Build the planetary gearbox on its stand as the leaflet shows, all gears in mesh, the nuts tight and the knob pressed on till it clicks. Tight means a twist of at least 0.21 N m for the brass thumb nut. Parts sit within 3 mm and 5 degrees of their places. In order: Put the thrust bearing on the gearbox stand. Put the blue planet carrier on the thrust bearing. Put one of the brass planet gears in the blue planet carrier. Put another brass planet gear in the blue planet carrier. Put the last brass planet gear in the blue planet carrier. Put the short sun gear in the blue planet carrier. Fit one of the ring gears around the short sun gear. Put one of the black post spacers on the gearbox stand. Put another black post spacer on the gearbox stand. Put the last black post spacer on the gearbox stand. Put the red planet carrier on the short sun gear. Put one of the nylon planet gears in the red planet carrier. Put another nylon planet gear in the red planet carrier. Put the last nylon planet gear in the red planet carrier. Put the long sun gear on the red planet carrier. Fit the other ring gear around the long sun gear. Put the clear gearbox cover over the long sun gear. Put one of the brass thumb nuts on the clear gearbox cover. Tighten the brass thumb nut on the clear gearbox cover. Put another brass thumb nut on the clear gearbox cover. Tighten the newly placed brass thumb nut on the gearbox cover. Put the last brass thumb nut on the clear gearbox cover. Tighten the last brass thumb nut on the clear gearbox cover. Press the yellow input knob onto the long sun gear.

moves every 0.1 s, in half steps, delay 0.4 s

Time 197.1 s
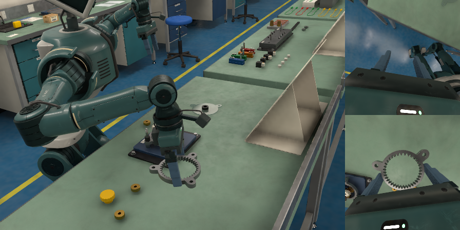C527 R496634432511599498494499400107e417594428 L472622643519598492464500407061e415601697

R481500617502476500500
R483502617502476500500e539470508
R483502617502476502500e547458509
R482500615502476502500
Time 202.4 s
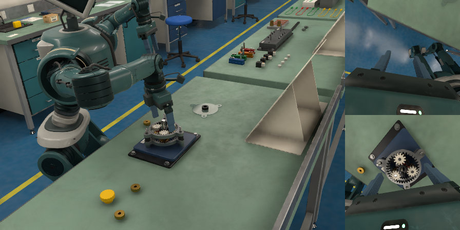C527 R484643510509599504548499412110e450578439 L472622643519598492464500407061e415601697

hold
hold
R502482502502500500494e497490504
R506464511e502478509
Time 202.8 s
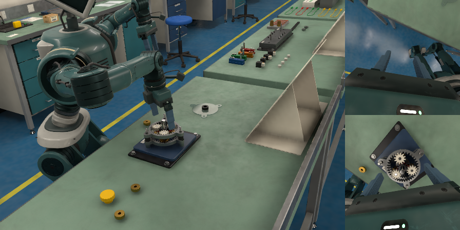C527 R484642510509599504548499412110e449578439 L472622643519598492464500407061e415601697

R523464539500500500494e535468531
R540472565e564462557
R551484583500500500494e577464574
R555494592e579474585
R555500594502500500494e572484590
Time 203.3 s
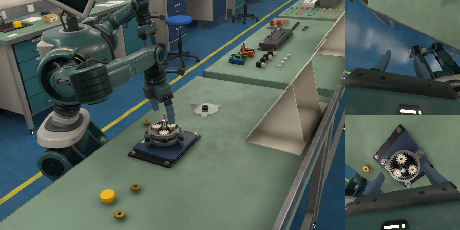C527 R486637512509599505548500412100e449576440 L472622643519598492464500407061e415601697

R555500594
R557500593500500498494
R557500593
R557500595500500498494
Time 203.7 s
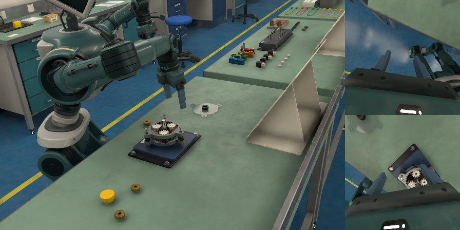C527 R497634531509599505548500412088e465568456 L472622643519598492464500407061e415601697

R557500593
R554502588500500498494
R548508577
R539520559502500498494
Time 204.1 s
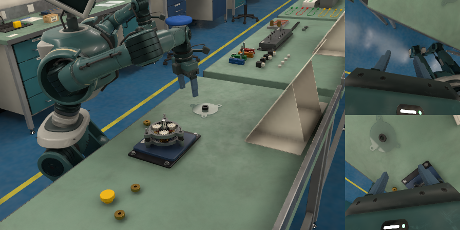C527 R509634552509599505548500412076e478567477 L472622643519598492464500407061e415601697

R529532540
R519542526500500498494
R511546516
R505548507500500500495e506518513
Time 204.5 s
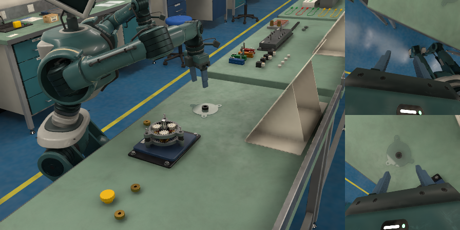C527 R520635571509599505548500412064e485570498 L472622644519598492464500407061e415601697

R502550500
R500550500
R500548500
R500536500
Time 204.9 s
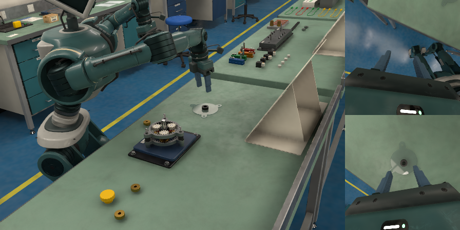C527 R524645576509599505548500412052e487576506 L472622644519598492464500407061e415601697

R500522500
R500510500
hold
hold
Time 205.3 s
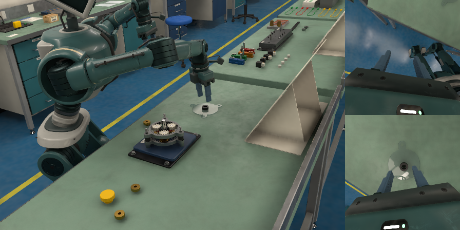C527 R524655576509599505548500412051e489581507 L472622643519598492464500407061e415601697

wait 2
R503512496500500498494
R504522493
R501526494500500500494
R500526498
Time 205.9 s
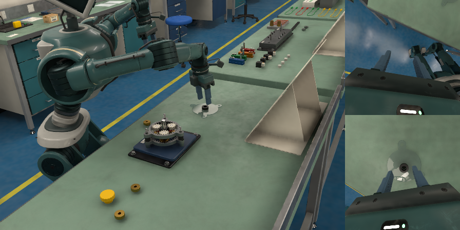C527 R524657576509599505548500412051e489583507 L472622643519598492464500407061e415601697

R502522500500500500496
R500516500
R500508500
R500502500
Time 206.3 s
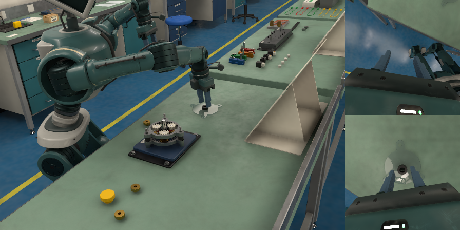C527 R524661575510599505548500412041e489585507 L472622643519598492464500407061e415601697

hold
R500500500500500500494
hold
R500500500500500500494
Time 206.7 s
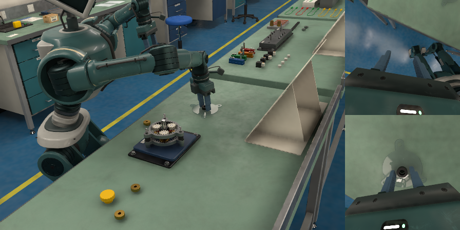C527 R524665575509599505548500412037e489587507 L472622643519598492464500407061e415601697

hold
R500500500500500500494
hold
R500498500500500500494
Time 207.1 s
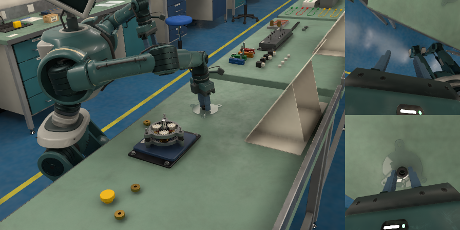C527 R524665575510599505548500412031e489587507 L472622643519598492464500407061e415601697

R500484500
R500466500
R500458500
R500456500
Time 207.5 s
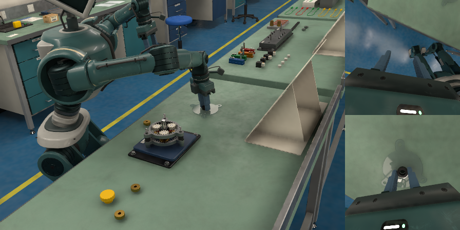C527 R524665575510599505548500412027e489587507 L472622643519598492464500407061e415601697

R500466500
R498480500
R500490500
hold
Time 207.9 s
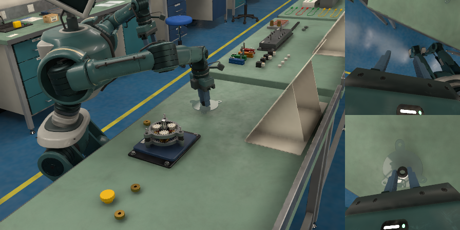C527 R524659575510599506548500412026e489584506 L472622643519598492464500407061e415601697

hold
hold
R500482502
R498458500
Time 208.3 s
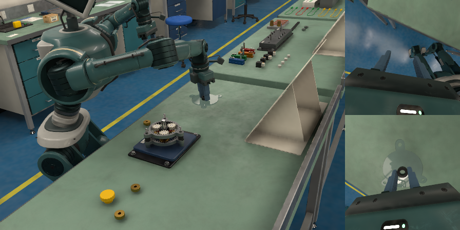C527 R524654575510599505548500412026e489581506 L472622643519598492464500407061e415601697

R495432493498496500500
R489420482498490500500
R472432456500478500500
R455454430500464500500
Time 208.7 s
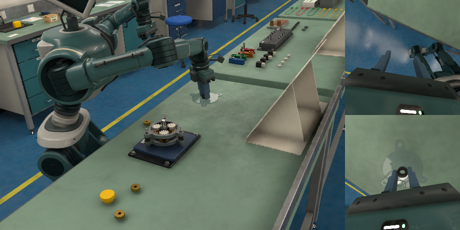C527 R524651575510599506548500412026e488580506 L472622643519598492464500407061e415601697

R446478412500456502500
R444494410500452502500e470494394
R443500407500450502500e463500397
R441502407498452502500
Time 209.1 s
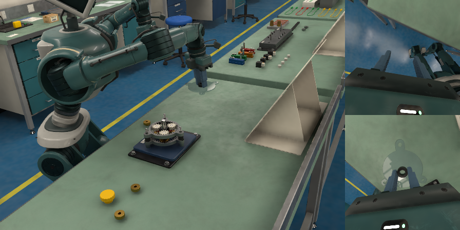C527 R520636568510599506559499419026e486572499 L472622644519598492464500407061e415601697

R441502407498452502500
R443502407498450502500
R443502407500450502500
R444502410500452502500
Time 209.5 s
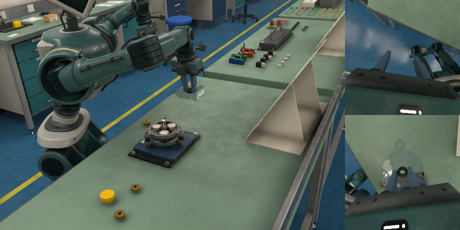C527 R507634548507599510584500446026e479570475 L472622644519598492464500407061e415601697

R449502417498458502500e430518429
R455504430498464502500
R464506444500470500500
R474510458500478500500
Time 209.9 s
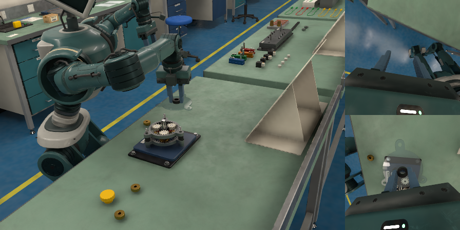C527 R495634528503599511598500481026e467575454 L472622643519598492464500407061e415601697

R485514475498486502500
R492514488
R497508495500498500500
hold
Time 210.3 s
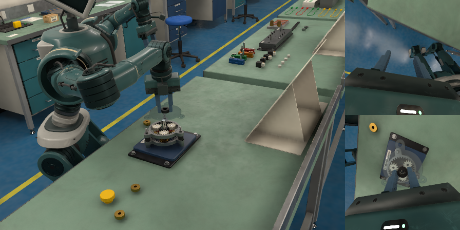C527 R486635513500599511600499506026e453579441 L472622643519598492464500407061e415601697

hold
hold
hold
R502504500
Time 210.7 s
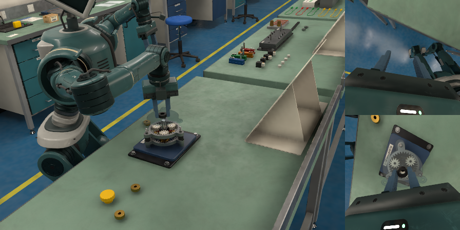C527 R484637511499599511599500511026e449582438 L472622643519598492464500407061e415601697

R502510498500498500500
R502512498
R500512498
R500514500
R500516500
R500514500
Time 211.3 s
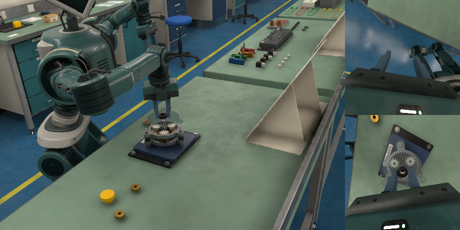C527 R484638511499599511599500512026e449582438 L472622643519598492464500407061e415601697

R500512500
hold
hold
hold
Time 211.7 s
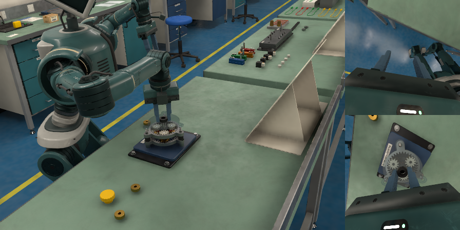C527 R484641510499599511599500512026e450583438 L472622643519598492464500407061e415601697

R500508500
R500518500
R500518500
R500512500
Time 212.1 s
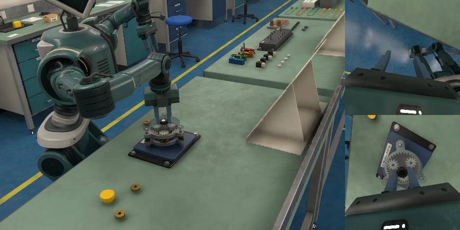C527 R484643510499599511599500512026e450584438 L472622643519598492464500407061e415601697

R500506500
hold
R500502500500500500500
hold
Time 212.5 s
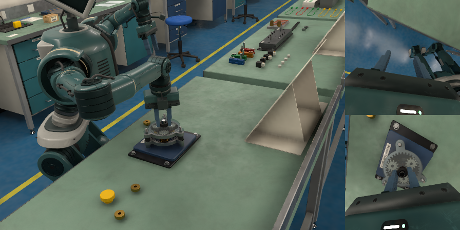C527 R484646510499599511599500512026e450585438 L472622643519598492464500407061e415601697

hold
R500504500500500500515
R500504500500500500507
hold
hold
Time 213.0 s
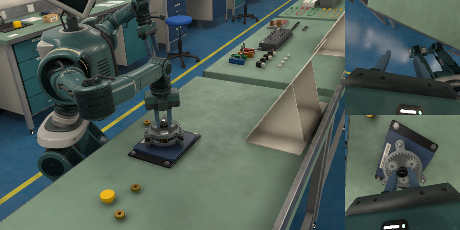C527 R484646510498599511599500512026e450585438 L472622643519598492464500407061e415601697

R498494500
R498484500
R500474500
R500470500
R500474500
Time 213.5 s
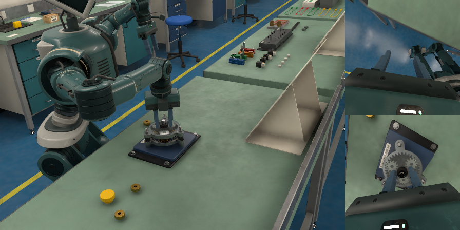C527 R484647510498599511599500512033e450586438 L472622644519598492464500407061e415601697

R500484500e498486502
R500492500
hold
hold
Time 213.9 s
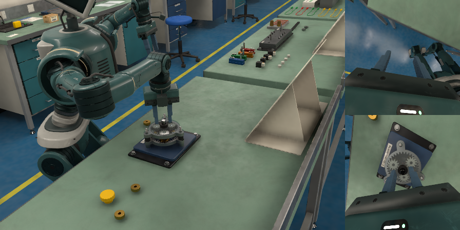C527 R484642510498599511599500512033e450584438 L472622643519598492464500407061e415601697

hold
hold
hold
R500484500
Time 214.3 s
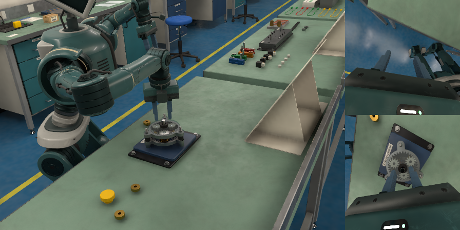C527 R484639510498599511599500512033e449582438 L472622643519598492464500407061e415601697

R500470500
R500462500
R500462502
R500470500
R502482500
R500492500
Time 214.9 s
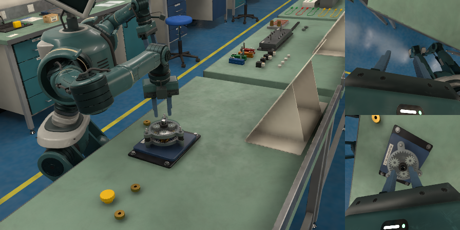C527 R484635510498599511599500512033e449581438 L472622643519598492464500407061e415601697

hold
hold
B500500499
B498501492
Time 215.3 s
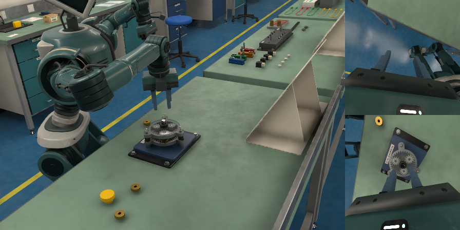C527 R484629510498599511599500512033e449579439 L472622643519598492464500407061e415601697

B495501480
B492502465
B490503452
B488504442
B486504435
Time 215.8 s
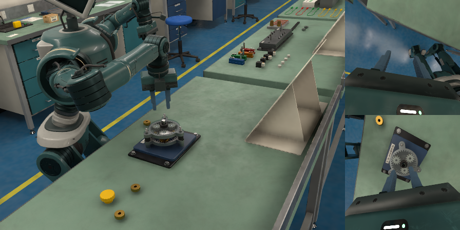C527 R483629509498599511599500510033e447579439 L473622643519598492462500408061e416601697

B485504430
B484505430
B485505432
R500500502498500500500 B486504436
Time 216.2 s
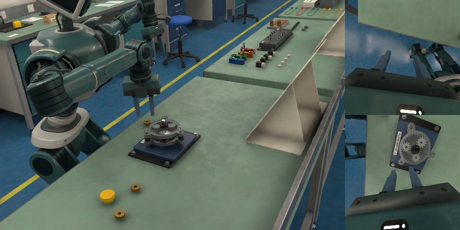C527 R469629499500599511600500495033e425579435 L480622632517598489448500415061e430601695

B488503444
B490503454
B493502467
R502500500 B496501482
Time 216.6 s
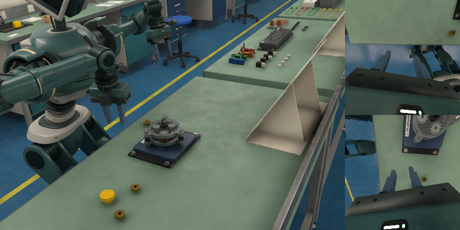C527 R447629488503599511596500473033e390579435 L486622616515598486431500428061e451601689

hold
hold
R507506516500492500518 B500500500
R515514536498484500500
